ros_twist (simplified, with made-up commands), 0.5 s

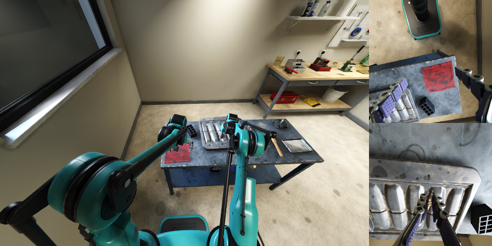R 721 -358 899, 15 3 -99, 9 99 5, 9. L 480 6 1076, 0 0 -100, 0 100 0, 116. Camera 57 -5 1746, 71 -3 -71, -4 -100 0

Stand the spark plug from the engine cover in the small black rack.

right_twist: {linear: {x: 0.001, y: 0.001, z: 0.005}, angular: {x: 0.00, y: 0.00, z: 0.00}}
right_gripper: {position: 0.000}
left_twist: {linear: {x: 0.000, y: 0.000, z: 0.000}, angular: {x: 0.00, y: 0.00, z: 0.00}}
left_gripper: {position: 0.116}
